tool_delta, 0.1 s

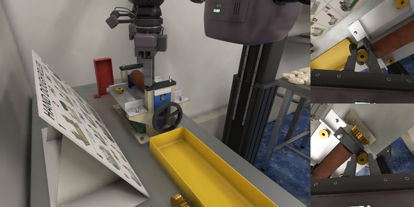R -54 190 711, 0 100 0, 16 0 99, 26. L -17 190 503, 0 100 0, 15 0 99, 26. Base. Camera 391, 0 47 88, 100 1 0

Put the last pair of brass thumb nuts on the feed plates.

R500500497500500478492 L500500497500500478492 B500500500
